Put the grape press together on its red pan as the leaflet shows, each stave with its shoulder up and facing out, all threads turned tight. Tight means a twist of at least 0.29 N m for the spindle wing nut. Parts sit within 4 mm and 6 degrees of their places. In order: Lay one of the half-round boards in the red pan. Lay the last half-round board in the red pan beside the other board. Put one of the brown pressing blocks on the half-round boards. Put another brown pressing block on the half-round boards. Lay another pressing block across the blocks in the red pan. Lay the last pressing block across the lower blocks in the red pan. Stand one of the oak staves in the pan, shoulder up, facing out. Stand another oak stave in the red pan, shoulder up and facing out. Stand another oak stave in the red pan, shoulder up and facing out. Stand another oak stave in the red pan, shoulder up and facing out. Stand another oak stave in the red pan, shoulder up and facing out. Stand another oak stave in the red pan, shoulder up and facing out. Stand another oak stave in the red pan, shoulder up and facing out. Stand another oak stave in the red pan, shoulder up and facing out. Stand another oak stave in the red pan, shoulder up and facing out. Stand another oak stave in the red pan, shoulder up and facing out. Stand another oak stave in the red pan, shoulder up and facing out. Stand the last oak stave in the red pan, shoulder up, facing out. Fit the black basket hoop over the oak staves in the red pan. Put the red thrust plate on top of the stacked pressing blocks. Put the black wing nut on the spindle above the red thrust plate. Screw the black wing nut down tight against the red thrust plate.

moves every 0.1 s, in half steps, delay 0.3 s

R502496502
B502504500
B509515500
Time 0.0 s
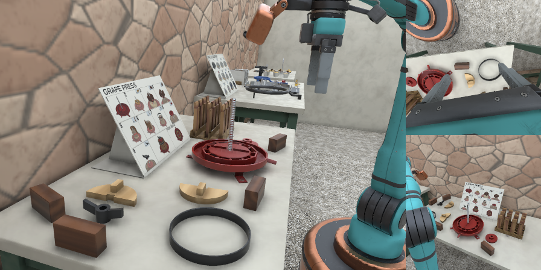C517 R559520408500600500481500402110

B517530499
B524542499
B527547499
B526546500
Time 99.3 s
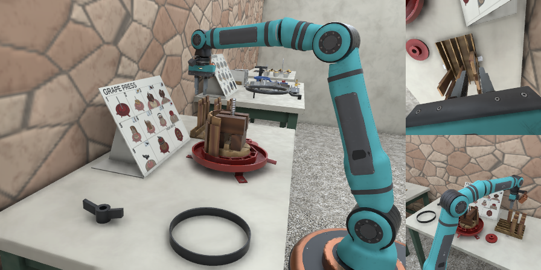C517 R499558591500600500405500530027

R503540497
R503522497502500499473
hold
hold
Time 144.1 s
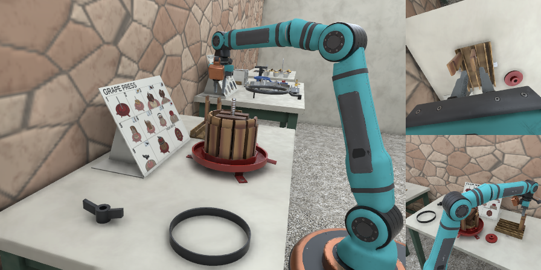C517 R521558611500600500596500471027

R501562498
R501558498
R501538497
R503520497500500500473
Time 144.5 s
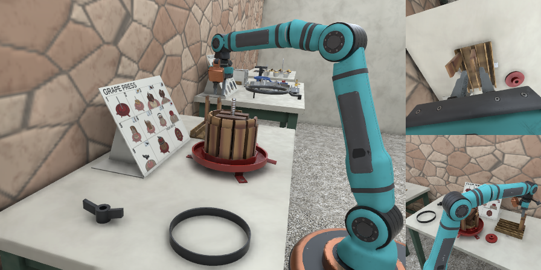C517 R521562611500600500596500470027

hold
hold
R501498497
R501494497
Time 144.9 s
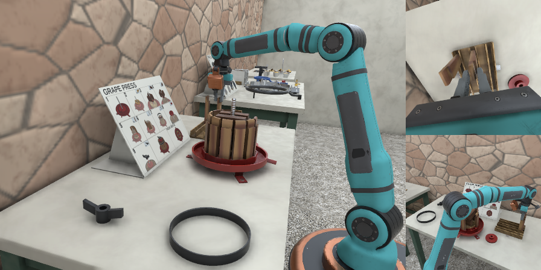C517 R521569611500600500595500470009

R501472497
R503446495
R509412481500496500500
R516396457500490500500
R531410417500484500500
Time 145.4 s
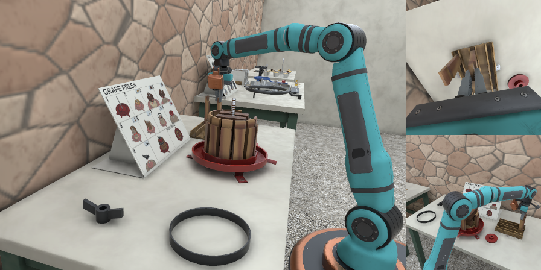C517 R521568611500600500595500470008

R544436381500480500500
R554466353500480500500
R558482340500478500500
R560492336500478500500
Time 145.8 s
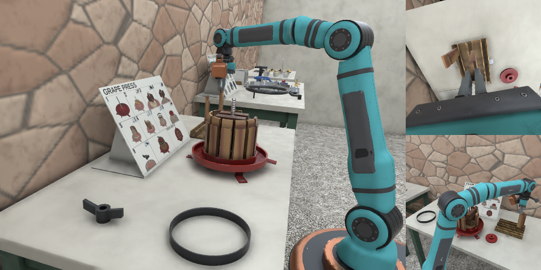C517 R524554604500600500597500475008

R562496336500476500500
R562498335498476500500
R561498336498476500500
R560498334498478500500
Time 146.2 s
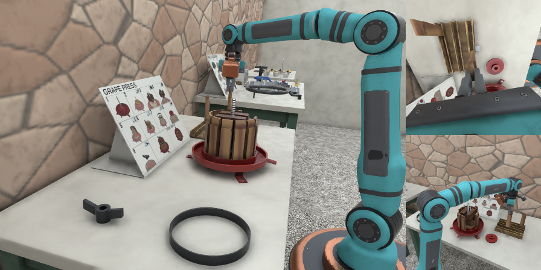C517 R533552580500600501599500487008

R560498335498478500500
R561498335498478500500
R561496334498476500500
R562496336500476500500
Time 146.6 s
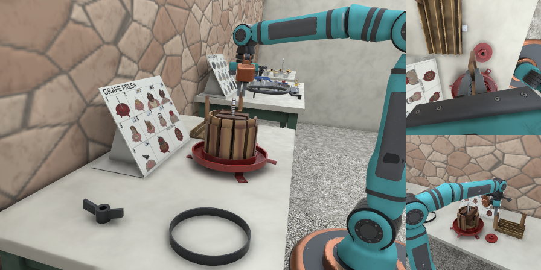C517 R542552555500600500600500499008

R557496338500476500500
R542498344498478500500
R523498358498482500500
R495502394498486500500
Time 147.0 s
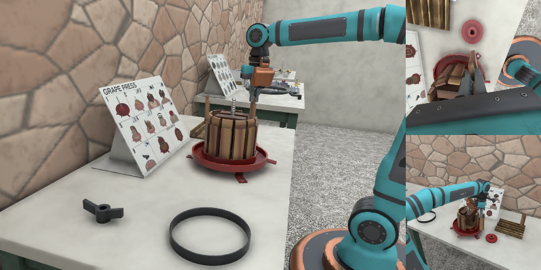C517 R551552529500600501599500512008

R474504432
R471504465
hold
hold
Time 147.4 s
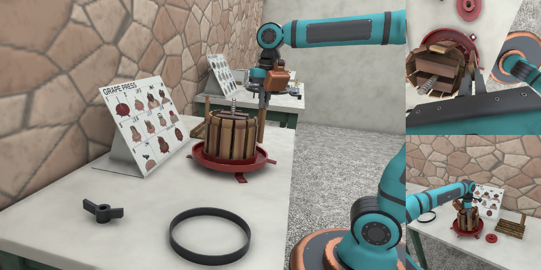C517 R554553509500600501598500521008

hold
hold
hold
hold
hold
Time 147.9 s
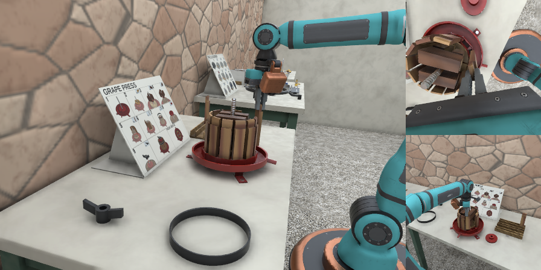C517 R551553506500600500597500522008

R501498502
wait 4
R490508498
R480520497498500500500
R478534499
R486542499
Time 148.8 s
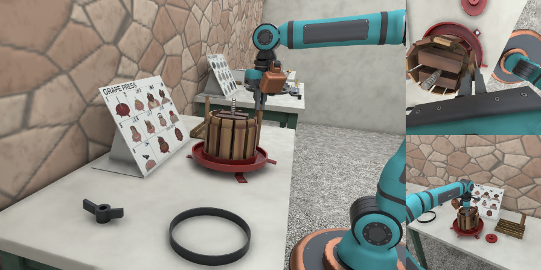C517 R551553506500600500597500522008

R496540499
R502536499
R502526500
R500516500
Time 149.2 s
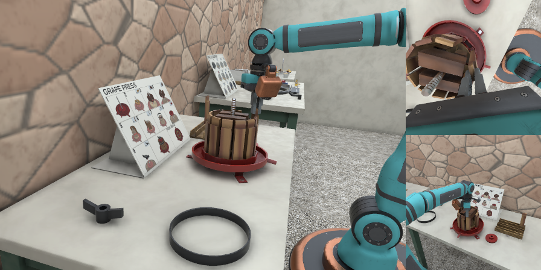C517 R548558506500600499597500522008

hold
hold
hold
hold
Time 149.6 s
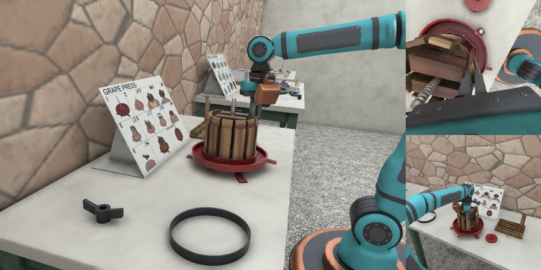C517 R548563506500600499597500522008

R502500500500500500510
R502500500500500500506
R502494499
R502470499
R502442500
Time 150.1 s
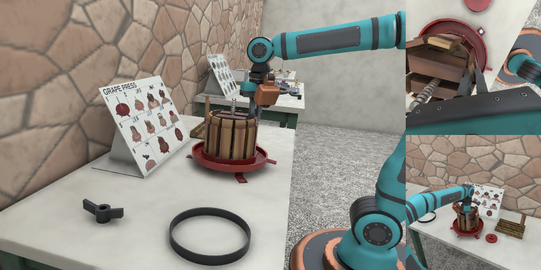C517 R548564506500600499597500522018

R498410510500502500500
R491396529500506500500
R478410571500512500500
R462440615500518500500
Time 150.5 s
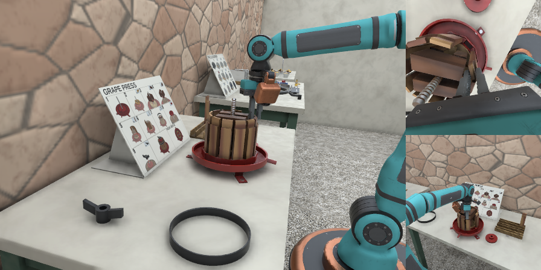C517 R548561506500600499597500522014

R451476649500520500500
R443500667502522500513
R443514673502522500500
R442518676502524500500
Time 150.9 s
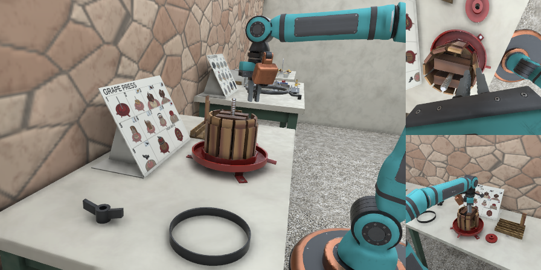C517 R545547514500600499598500518014

R443520678502524500500
R443522677502524500500
R443522676502524500500
R442522676502524500500
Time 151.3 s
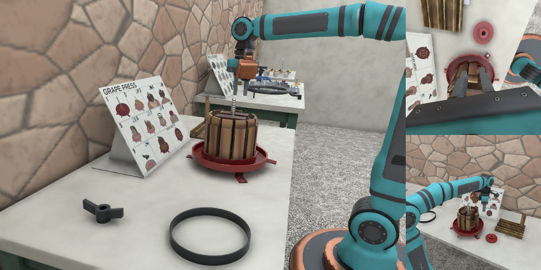C517 R536548540500600499600500506027

R442522676502524500500
R442522676504524500500
R441522675504524500500
R442520675504524499500
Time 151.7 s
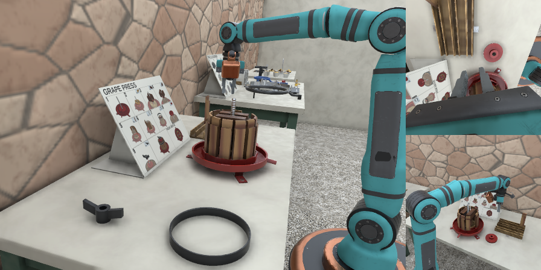C517 R527551567500600498600500493027

R445520669502522500500
R447518657502520502500
R456516631502516502500
R466512600
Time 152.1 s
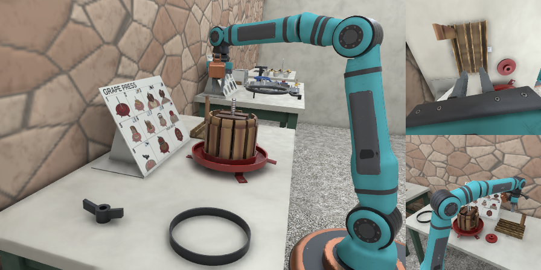C517 R517555594500600499598500481027

R480506562502506499500
hold
hold
hold
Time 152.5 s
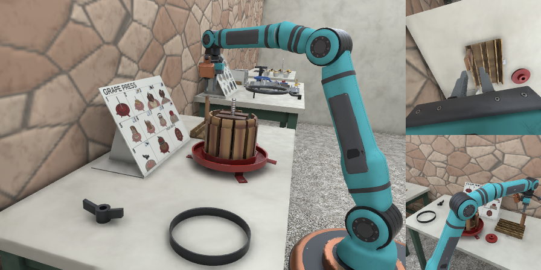C517 R510558616500600500596500471027

hold
hold
hold
R501496496
hold
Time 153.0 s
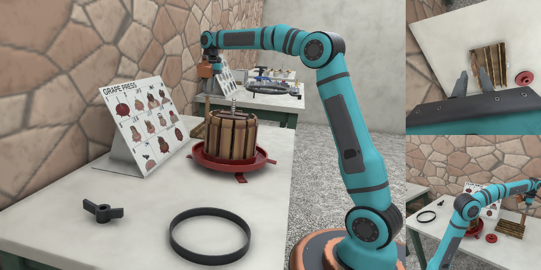C517 R509558620500600500595500470027

hold
R501520496
R501544497
R501560497
R501558497
R503540497
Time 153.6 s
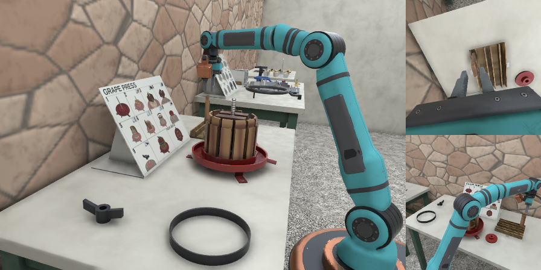C517 R509559620500600500595500470027

R503520497501500502473
hold
R501498497
hold
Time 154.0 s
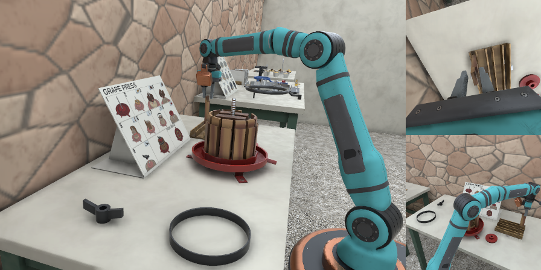C517 R508568620500600500595500470027

R499492498
R501472497
R503444497
R514412483500492500500
